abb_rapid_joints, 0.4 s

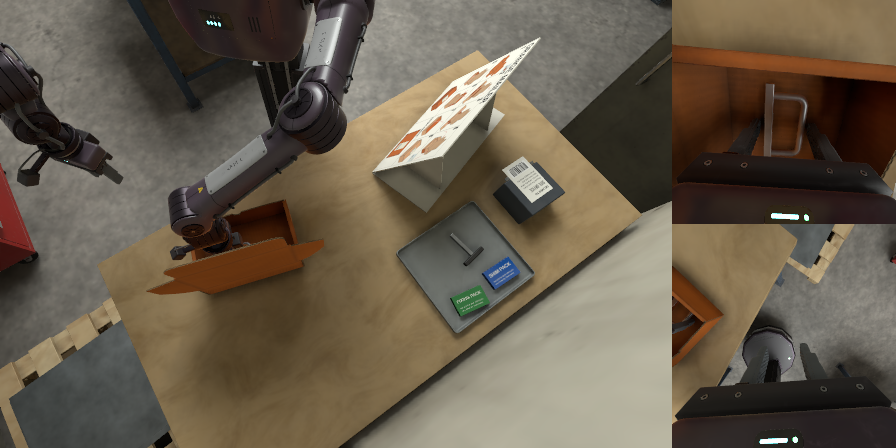R joints 120 58 -121 115 -79 12 154, 433 -275 1071, 0 0 -100, -18 -98 0, 45. L joints 86 0 -117 60 -65 9 89, 539 -2 898, 1 1 -100, -90 -43 -1, 66. Torso joints 827. Base. Camera 713 288 1786, -32 -4 -95, -15 99 1
T_ROB_R: MoveAbsJ [119.9,58.4,-121.0,114.7,-79.0,11.7,153.6], vmax, fine, tool0;
T_ROB_R: g_MoveTo 44.8;
T_ROB_L: MoveAbsJ [86.3,-0.5,-116.9,59.7,-64.6,9.2,88.6], vmax, fine, tool0;
T_ROB_L: g_MoveTo 66.4;
Set_torso [827.2];
Set_base [0.0,0.0,0.0];

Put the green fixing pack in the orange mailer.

T_ROB_L: MoveAbsJ [86.4,-0.2,-116.9,59.9,-64.6,9.2,88.5], vmax, fine, tool0;
Set_base [0.1,0.0,0.0];
